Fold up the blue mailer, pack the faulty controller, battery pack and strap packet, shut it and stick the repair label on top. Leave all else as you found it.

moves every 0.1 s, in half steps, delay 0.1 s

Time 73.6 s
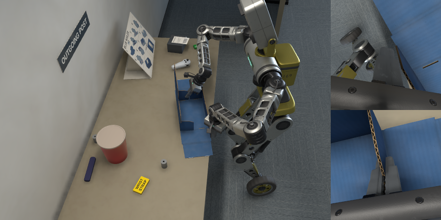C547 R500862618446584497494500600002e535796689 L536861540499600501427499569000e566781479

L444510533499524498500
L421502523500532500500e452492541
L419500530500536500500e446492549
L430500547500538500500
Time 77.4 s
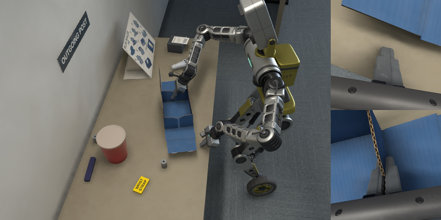C547 R478861617447583485494513599002e534796689 L516866526449585512494482598000e584786470

L469500497498500501500
L455498496
L455498496
L469500497
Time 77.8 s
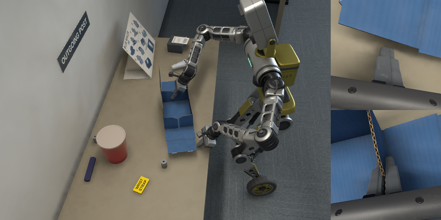C547 R478861617447583485494513599002e534796689 L509866526449585511494483598000e579786472

hold
R499502498503500501500 L498492505506500500500
R499502498507500501500 L499476513518500502500
R499502498512500502500 L498464518527500502500
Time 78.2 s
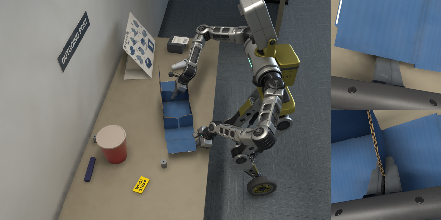C547 R478861617447584488494511599002e534795688 L507864527449584516494477597000e580785472

R499502498514500503500 L499460520533500502500
R499502498514500503500 L500460522538500502510
R499504498513498501500e493498488 L500460522539502500500e527486491
R501504497512498502500 L490460519532504494534e507486497
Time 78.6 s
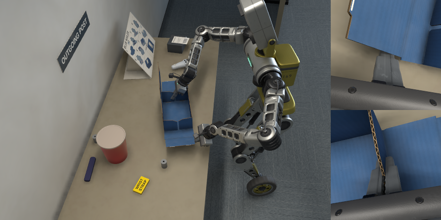C547 R478861616446584494494504600002e532795685 L507856531448577538494453588010e586783470

L472458516520508486500e481490506
L460456518509514479529
L453454527496516474500
L451454533485514474522
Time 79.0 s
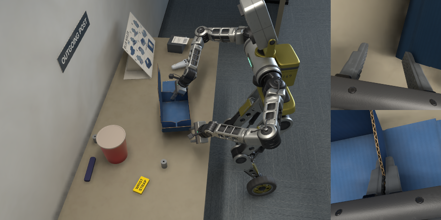C547 R477861616446584497497502600003e531795683 L501848534460578547494446584068e578780473

L460464535484512476500
L468472534487510479500
L473478535490508480500
L470478538491508478500
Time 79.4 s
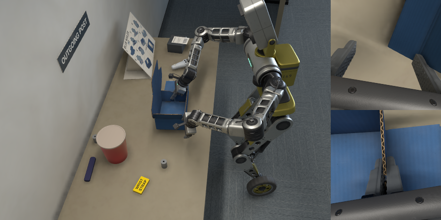C547 R477861617446584497498502600005e531795683 L493841540477588541495457590089e563775481

L466482544493510471500
L469492558494510470508
L482512569499506481500
L494532576
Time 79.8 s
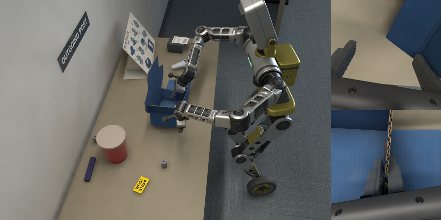C547 R476861620445583500500500600009e532795684 L487837547494593537494463593094e550773493

L497544562
L498544539499500496489e476510531
R501506497 L500540532497500497500e481508527
L500538526493500499476
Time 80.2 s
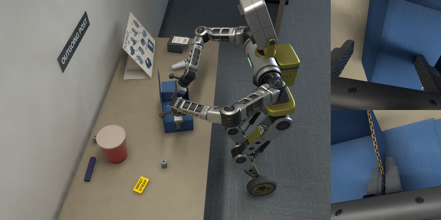C547 R478861617445584497494500600002e531795683 L486845559497593537494462593086e544776500

L499538513487500499500
L499538503480500499493
L499538498476500499500
L500538494471500498491
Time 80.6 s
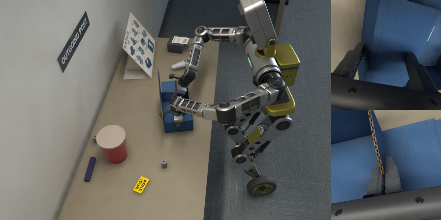C547 R478861617445584497494500600002e531795683 L486853562498596527494473596065e540777506

L500536489471500498500
L499538487471500498487
L501542487473500498500
L500538489478500498490
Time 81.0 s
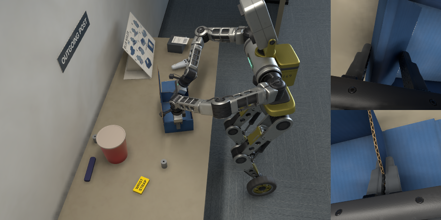C547 R478861616445584497494500600002e531795683 L486862559499600505494495600044e536777515

L499520487
L501504487497500499489
L500496485
L501496487
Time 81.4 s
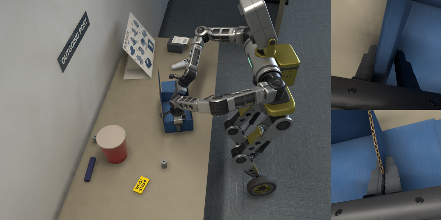C547 R478861616445584496494500600002e531795683 L486864557500600501493499600025e536778515

hold
hold
L498498494498500501490
L498500494498500501490
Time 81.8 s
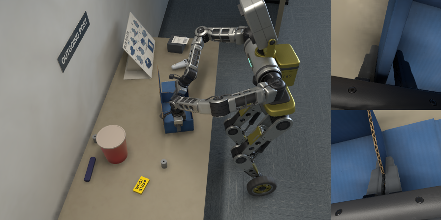C547 R478861616445584496494500600002e531795683 L486863556500600501493499600021e537777514

L497502499497500499491
hold
hold
L500514504
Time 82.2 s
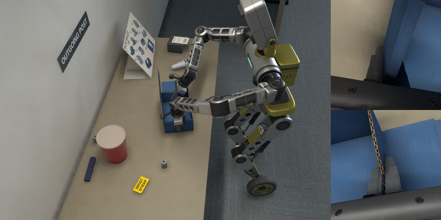C547 R478861616445584497494500600002e531795683 L486863555500600500493500600011e537778514

L500530504
L500544504
L501552504
L501540504
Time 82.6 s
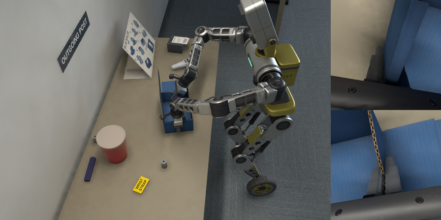C547 R478861616445584497494500600002e531795683 L486867555500600500494500600010e536780515

hold
hold
L503534503499498498512
L504530499495498498500
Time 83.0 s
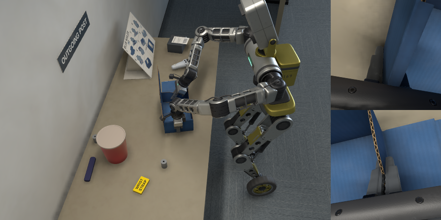C547 R478861616445584497494500600002e531795683 L485867555499600499494501600011e536780516

L504526494488500496507e493498525
L504524490483500496500e490498530
L504524490483500496500e490508528
L504526494488498496500
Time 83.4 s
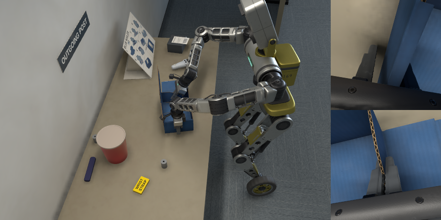C547 R478861616445584497494500600002e531795683 L485867554499600492493508599029e535778519

L504526499493498499505
L504516505501500497500
L504502509510500498500
L503492514514500499500
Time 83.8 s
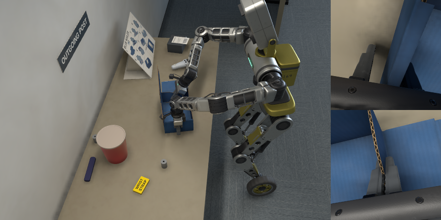C547 R478861616445584497494500600002e531795683 L486867554500600491493509599034e535778518

L501486514515500500500
L498488512
L500494504504500500500
hold
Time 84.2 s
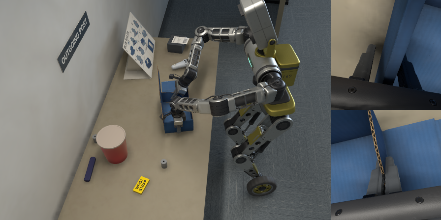C547 R478861616445584497494500600002e531795683 L486865556500600500493500600034e536778515

hold
R500506500499500498514 L497502499500500500466
R502500499
R512464502
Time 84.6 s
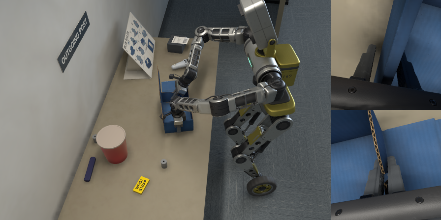C547 R478861616446584497494500600016e531795683 L486865556500600500493500600009e536778515

R524424506 L501502502
R531410513
R536424525497500499500
R545454547494500496500
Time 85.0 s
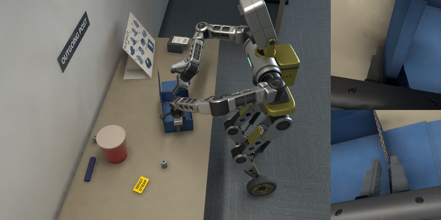C547 R483847618446584496494501600016e534787690 L486865556500600500493500600009e536778515

R553484569491498493484e555482579
R559508578488498492500 L500502500504500500500
R560520575488500492500 L500502500511500500500
R562534568490500491500 L499502498513500501500
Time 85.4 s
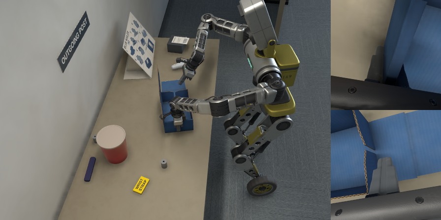C547 R494844633450586489493508599000e548785708 L486865556500600502493498600009e537779513

R562546564490500491500 L499502498513500501500
R560554560491500493500 L500502500513500501500
R552558555491500495500 L500502500513500501500
R524572538494500502500
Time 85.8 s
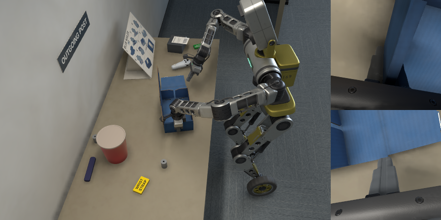C547 R507854646454587483494516599000e565788719 L486865556499599511494489599009e539780509

R494578524497500508500
R489554511
R494520502
Re495494498
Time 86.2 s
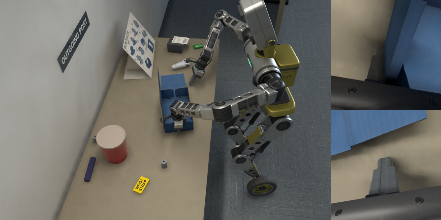C547 R508866650452585481493518598000e566792719 L486865556499599513494487599009e539780509

L500502500
hold
hold
hold
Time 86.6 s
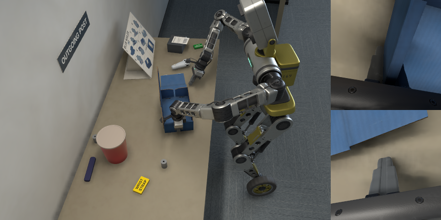C547 R508866650452586481493518598000e566791719 L486865556499599513494487599009e539780509

R478498500501502502500
R459498499
R454500499
R462500498
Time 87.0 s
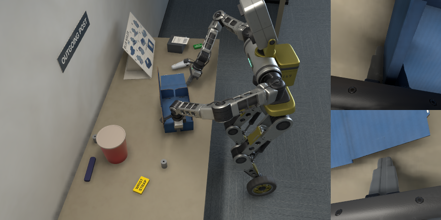C547 R501866650451585482494517598000e562792717 L486865556499599513494487599009e539780509

R478500498
R493496499498500501500
R499482492489500500500 L500502500496500500500
R502468482478500498500 L501502502488500498500
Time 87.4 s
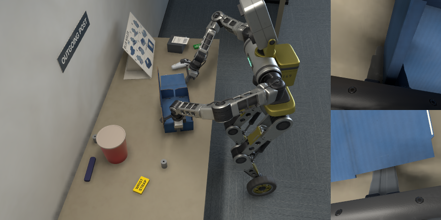C547 R498865649451585479494520598000e561791717 L486865556499599512493488599009e539780509

R503462480469500497500 L501502502487500499500
R503462481462500498510 L500502500487502499500
R503460480462498498500 L500502500487502499500
R498460479464496495530 L501502502487502499500
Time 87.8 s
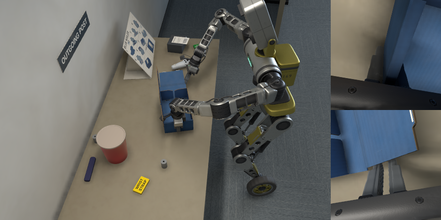C547 R499857645453578459494544590010e567789720 L486864556500600504492496600009e537779513

R482458481475494486500
R467456481487488479529
R456452470503484475500
R451452464516484474523e414472452
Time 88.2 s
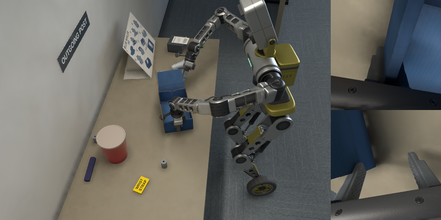C547 R492847640470580449494552585082e562786718 L486864557501600504490496599010e536778514

R458458461519488477500
R470466462514490481500
R476472462510492483500
R474472461510492481500
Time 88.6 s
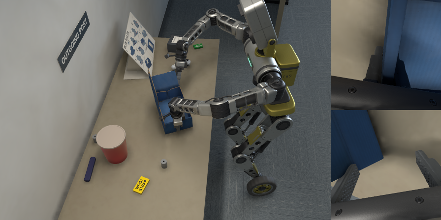C547 R487842634483589457493542590090e547781707 L485863556501600507489494599012e537779513

R471474455509492475500
R471478443508490471508
R483494429502492478500
R496514420497494488506
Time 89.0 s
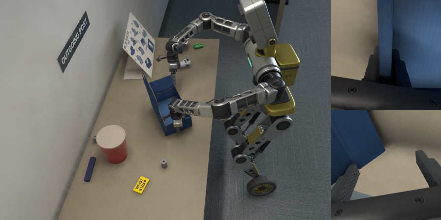C547 R481838624500593463493537593097e535779692 L485864555500600505490495599010e537779512

R505538447
R504540455499502498489
R502540462502502499500
R502540471504500500487
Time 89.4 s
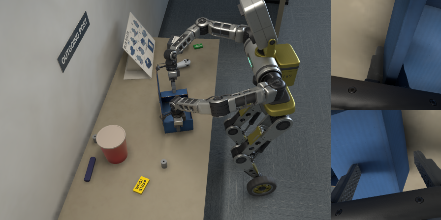C547 R482845614502593463494537593084e531783685 L486865555499600499493500600009e536778515

R501538480511500500500
R501538493517502500494
R500536500522502502500
R500538506527500502491e484488461
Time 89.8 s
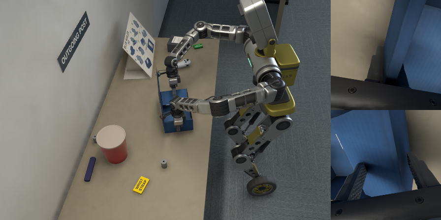C547 R482853611501596473494527596065e528784679 L486865556499600500493500600009e536778515

R499538509529500502500e485488457
R498540512529500502486e487498456
R499540513527500502500e489508461 Le500504500
R500540511524500501491
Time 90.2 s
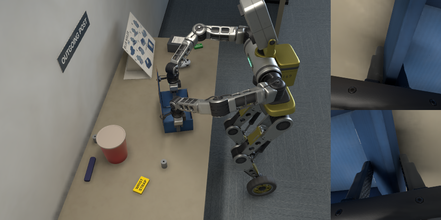C547 R482862614500600496494504600034e525783670 L486865556499600500493500600009e536778515

R499526513515500500500
R500510511506500500489
R498498516
R498498516502500499490
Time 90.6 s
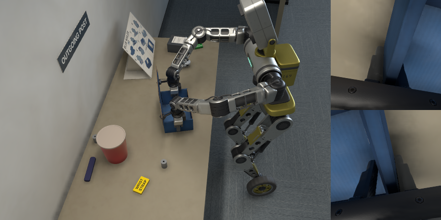C547 R482863616500600499494501600026e525784669 L486865556499600500493500600009e536778515

R498498512503500501490
R499502507504500500490
R500516504
R499532503502502499495
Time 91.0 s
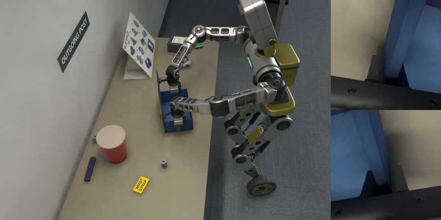C547 R482863617500600499493501600014e525784669 L486865556498600500493500600009e536778515

R499546503
R501554502502500499500
R503544501
hold
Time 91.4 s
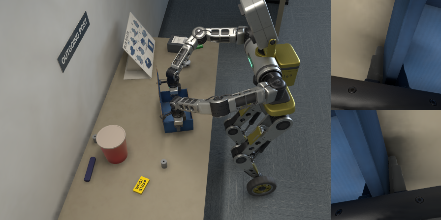C547 R481867617499600499493501600010e525786668 L486865556498600500493500600009e536778515

R503536501502502499496
R503536503502502499512
R504530505506500500500
R503524512514500499506
